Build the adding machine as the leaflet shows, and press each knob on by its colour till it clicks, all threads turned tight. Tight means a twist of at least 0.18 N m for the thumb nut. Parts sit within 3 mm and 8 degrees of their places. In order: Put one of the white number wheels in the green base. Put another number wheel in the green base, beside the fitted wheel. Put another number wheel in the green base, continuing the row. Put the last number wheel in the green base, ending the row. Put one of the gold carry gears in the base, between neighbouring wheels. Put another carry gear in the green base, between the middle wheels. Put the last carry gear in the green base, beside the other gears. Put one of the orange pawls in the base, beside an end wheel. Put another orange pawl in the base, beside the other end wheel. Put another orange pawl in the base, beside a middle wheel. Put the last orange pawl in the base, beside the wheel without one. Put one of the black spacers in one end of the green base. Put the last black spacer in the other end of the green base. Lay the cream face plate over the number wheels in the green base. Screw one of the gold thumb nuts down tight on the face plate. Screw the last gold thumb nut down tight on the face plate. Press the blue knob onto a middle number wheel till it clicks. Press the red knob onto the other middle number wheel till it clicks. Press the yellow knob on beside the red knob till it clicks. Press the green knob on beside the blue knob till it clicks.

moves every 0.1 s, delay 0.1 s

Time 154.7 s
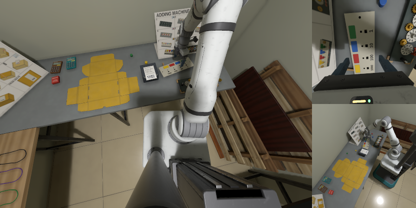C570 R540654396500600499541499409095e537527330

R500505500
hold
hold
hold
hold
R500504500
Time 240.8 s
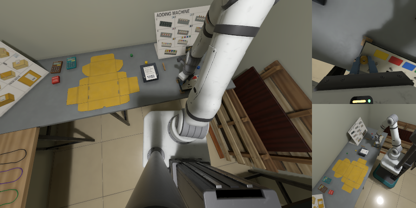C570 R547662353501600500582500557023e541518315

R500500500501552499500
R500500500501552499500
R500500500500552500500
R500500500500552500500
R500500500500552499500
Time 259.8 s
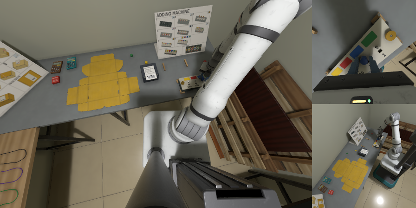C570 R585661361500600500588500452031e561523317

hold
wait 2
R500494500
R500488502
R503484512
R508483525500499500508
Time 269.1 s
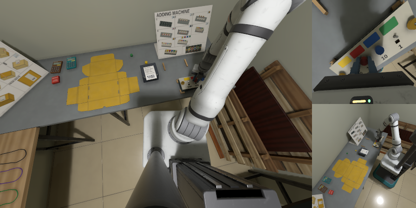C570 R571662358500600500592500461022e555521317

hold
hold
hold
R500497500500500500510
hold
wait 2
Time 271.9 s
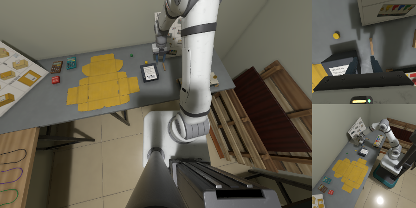C570 R503649394501600500599499515040e519527328

R454509525501490500500
R459514522501491500500
R470520516500493501500
R483524510500496501500
R493520505
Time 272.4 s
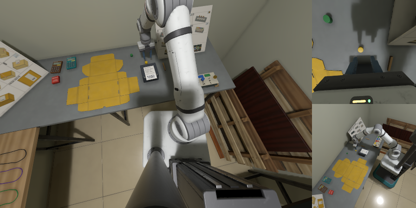C570 R479657407501600500595500532040e506542339

R498513501
R500506499
hold
hold
hold
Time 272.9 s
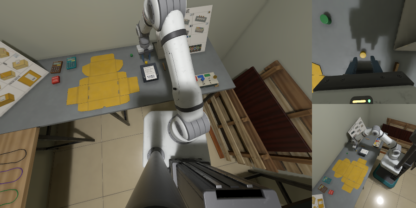C570 R478662407500600500594500533040e505543340

hold
R499504501500499500493
R497509502
R497512502500500500500
R498512501
R499511500
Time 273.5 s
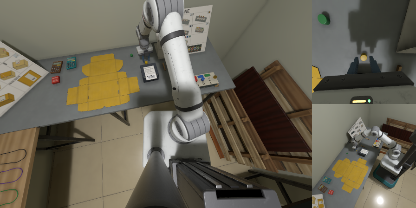C570 R477666408500600500594500533033e504546342

R499510500
R500509500
R500508500
R500505500
hold
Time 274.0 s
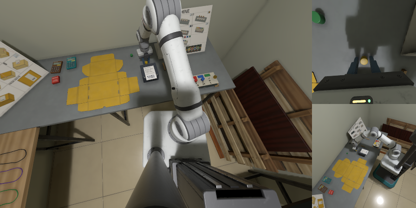C570 R477671408500600500594500533033e503549344

hold
R501500500500500500468
hold
hold
hold
hold
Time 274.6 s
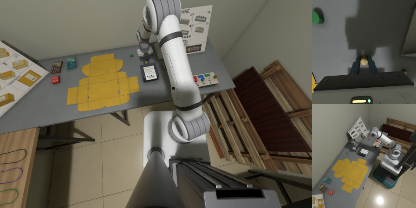C570 R477671408500600500594500533022e503549344

hold
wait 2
R500493499
R500484499
R501471499
R505461497500501500500
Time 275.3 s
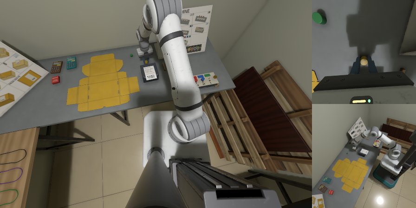C570 R477667408500600500594500533021e504545342

R515458490500503500500
R526461483500506500500
R536472478499508500500
R543483474499509500500
R546493472499510499500
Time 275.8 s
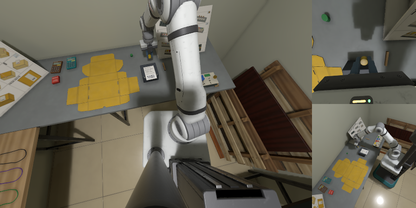C570 R487649402500600501597500526021e512532332

R547498471500510499500
R547500471500509500500
R547500471500510500500
R547500472499510499500
R546500472499510499500
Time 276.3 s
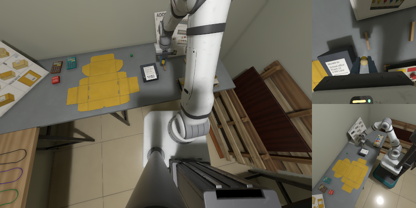C570 R513647386499600501600501507021e525521321

R546500472500510499500
R547499471500510500500
R547500471500509500500
R546501472500509499500
R544505473499510499500
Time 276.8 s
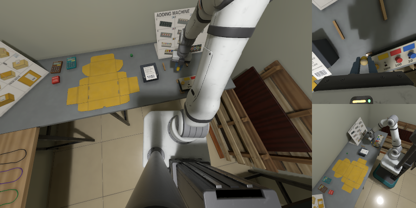C570 R539647371499600501599501489021e537516311

R540508475499509499500
R532514481500507499500
R522517487500504499500
R511516494500502500500
R504512498500501500500
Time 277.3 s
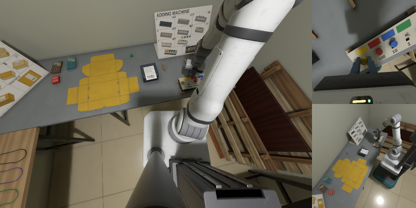C570 R558652359500600500597500475021e545515310

R501506499
hold
hold
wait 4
R498502496
R497504493
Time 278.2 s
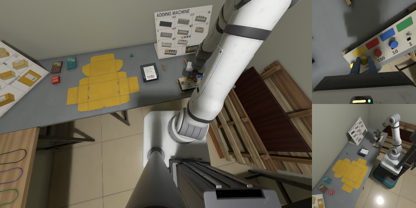C570 R559656358500600500597500474021e546517312

R497506493
R498507495
R499506497
R500505500
R500504500
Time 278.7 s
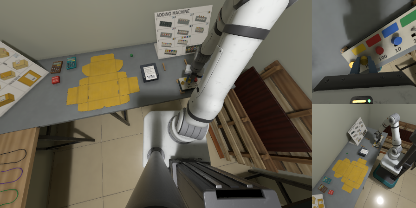C570 R558659355500600500597500474021e547517313

R500504500
hold
hold
R500501500
R500500500
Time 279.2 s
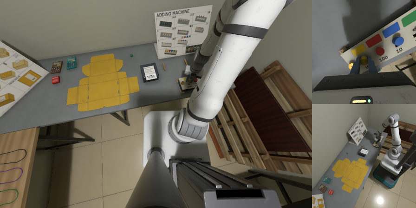C570 R558660355500600500597500474021e547518315

hold
R500503500
R500507500
R500509501
R500509501
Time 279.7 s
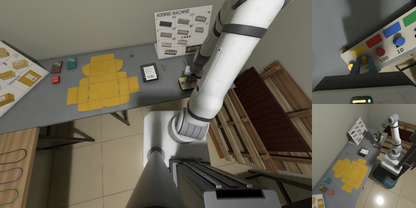C570 R558662356500600500597500474021e547519316

hold
hold
hold
hold
R500504500
R500502500
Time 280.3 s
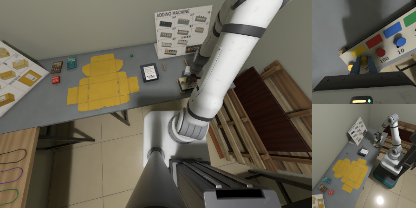C570 R558662356500600500597500474021e548519317

R500499500
R500498500
R500497500
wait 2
R500497500500500500510
hold
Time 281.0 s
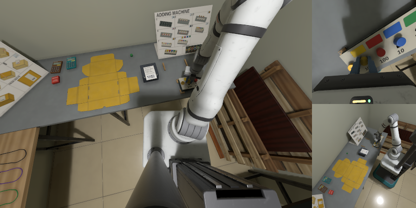C570 R558662355500600500597500474021e547519316

hold
hold
hold
hold
R500494500
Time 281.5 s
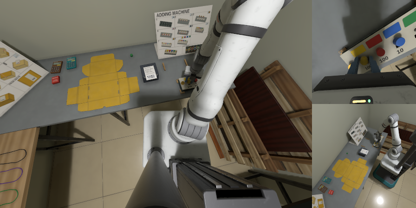C570 R558661356500600500597500474031e547519316

R498487501
R491478505500498500500
R482474511500496500508
R471479519500495500500
R461487526500493500500
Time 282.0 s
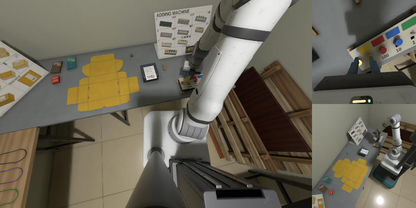C570 R552652359500600500597500478034e543515309

R456494529499492500500
R456498529500492501500
R456500529500492501500
R455500528500491501500
R455500529500491500500
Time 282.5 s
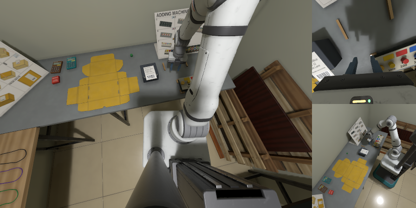C570 R526649376500600500600500494039e531518317

R456500529500492500500
R456501529500492501500
R455501529501492501500
R455500529501492501500
R456499529500492501500
